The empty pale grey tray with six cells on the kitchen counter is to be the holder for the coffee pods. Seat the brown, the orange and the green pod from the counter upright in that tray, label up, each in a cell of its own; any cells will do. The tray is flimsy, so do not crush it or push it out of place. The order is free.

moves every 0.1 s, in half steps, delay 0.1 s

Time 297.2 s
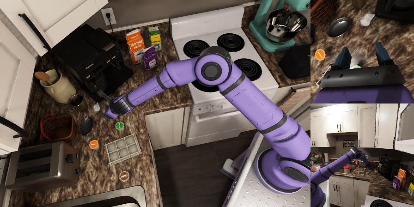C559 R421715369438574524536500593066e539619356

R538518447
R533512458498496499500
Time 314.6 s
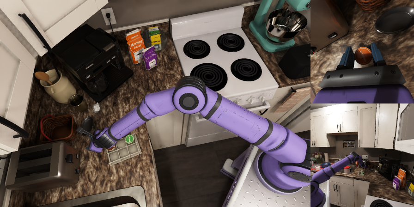C559 R399728329433574511516500599046e520635340

R512446497500504500500
R522428495500506500500e526452501
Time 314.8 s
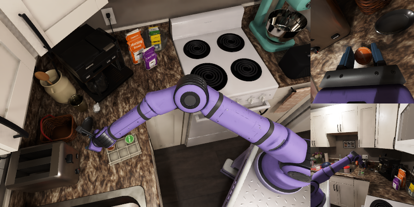C559 R400724329433574511517500599046e520633340

R541424488500508500500e536434499
R563432483500508500500e544418490
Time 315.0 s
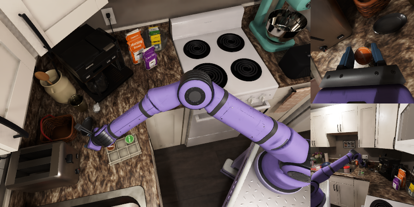C559 R402716329433573513520500598046e523627340

R582450476500508500500e548416482
R593472475500510500500e548424482
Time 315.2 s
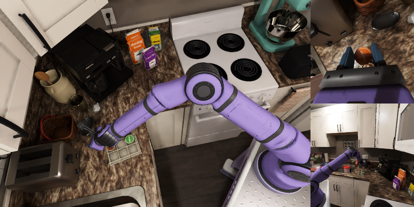C559 R410709327434573515522500597046e528618339

R595496476500510500500e540442490
R592510477500508500500e535458496
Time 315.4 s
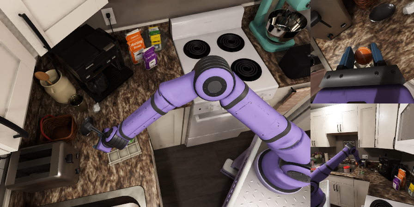C559 R420707324434573518526500597046e534609337

R578522479500506500500e522478504
R564532481501506498500e511494510
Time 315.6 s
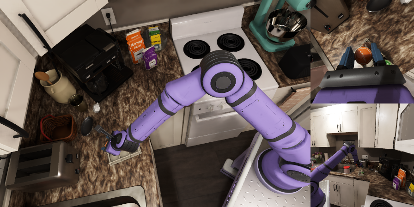C559 R430709322434573520529500596046e538604336

R545538488
R528538493500502500500
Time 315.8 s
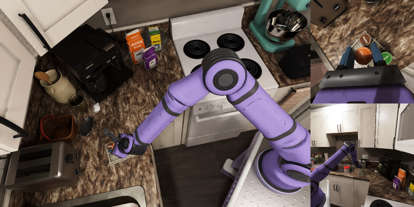C559 R436712320435573521530500595046e539603337

R513532495
R506522496
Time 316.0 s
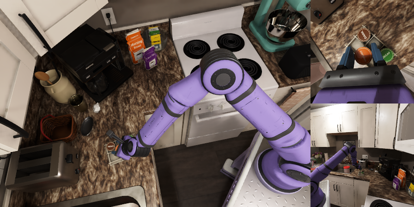C559 R438717319435573521531500595046e538605339

R503510499
R503502499
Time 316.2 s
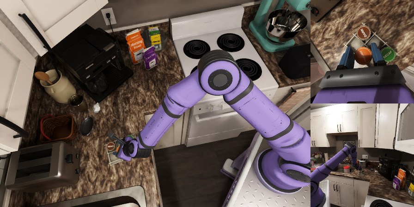C559 R438719319435573521531500595046e537607340

hold
hold
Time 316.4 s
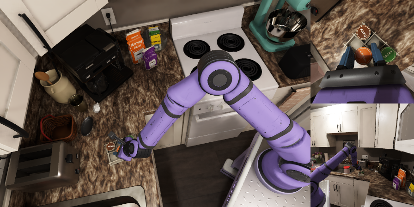C559 R438719319435573521531500595046e537607340

hold
R500504500
R502512501
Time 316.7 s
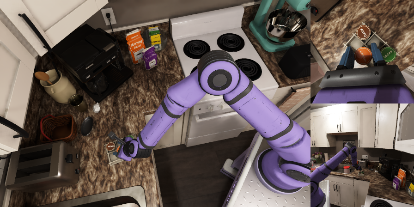C559 R438719319435573521531500595046e537607340

R502520501
R503524499
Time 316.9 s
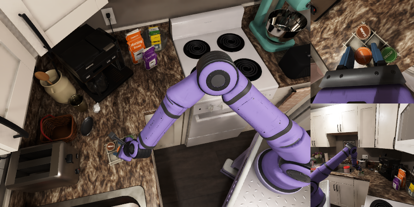C559 R438721319435573521531500595046e536608340

R501522498
R501516498
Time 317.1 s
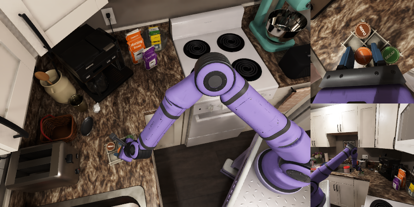C559 R438724319435573521531500595046e535611341

R503512499
R503506499
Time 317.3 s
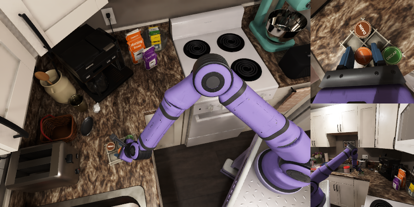C559 R438726319435573521531500595046e534612342

hold
hold
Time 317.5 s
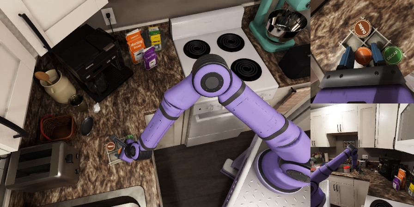C559 R438727319435573521531500595046e534613342

R503498499500500500510
hold
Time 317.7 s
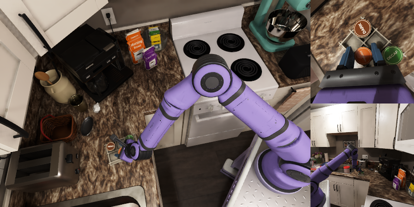C559 R438727319435573521531500595048e534613342

hold
R500498500
hold
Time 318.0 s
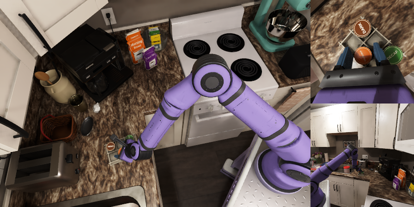C559 R438727319435573521531500595056e534613342

hold
hold
R503484499
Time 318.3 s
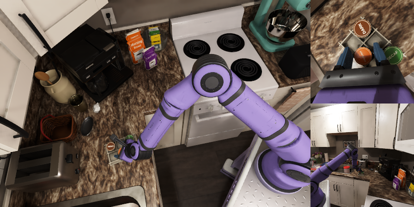C559 R438727319435573521531500595056e534613342

R503468497
R510442498
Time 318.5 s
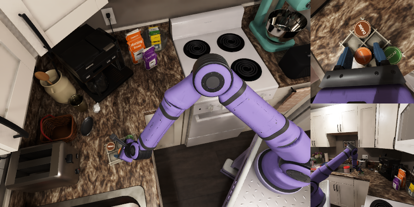C559 R438725319435573521531500595056e534612342

R519424498
R536418494e552434482
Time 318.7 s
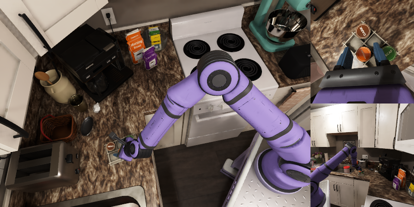C559 R439718319435573521531500595056e537608340

R550426492
R548438491
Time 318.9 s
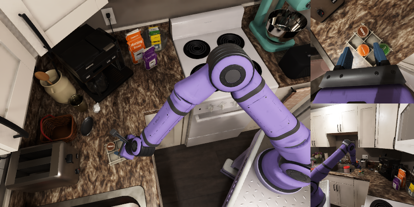C559 R444709319435573521531500595056e543600338

R539452492
R528466496
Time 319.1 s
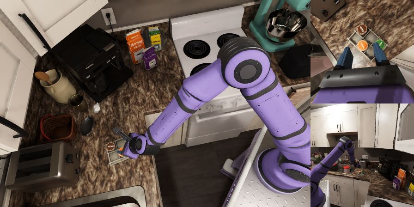C559 R449703318435573521531500595056e549593335

R519478498
R508490497
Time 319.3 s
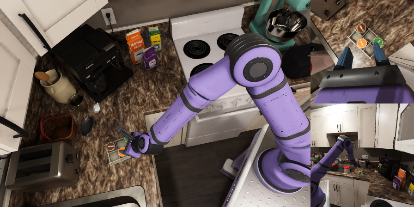C559 R451700318435573521531500595056e553590334

R503496497
hold
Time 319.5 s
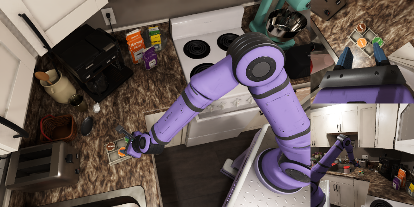C559 R452699317435573521531500595056e554589333

hold
hold
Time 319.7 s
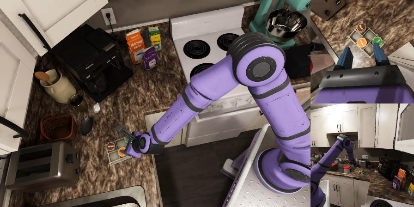C559 R452699317435573521531500595056e554589333

hold
hold
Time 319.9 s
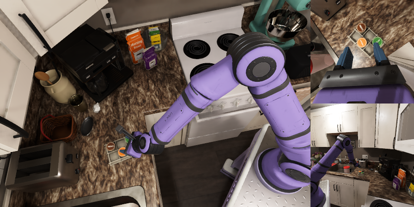C559 R452699317435573521531500595056e554589333

hold
hold
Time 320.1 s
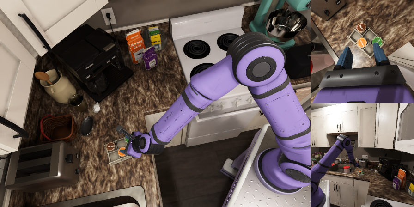C559 R452699317435573521531500595056e554589333

done
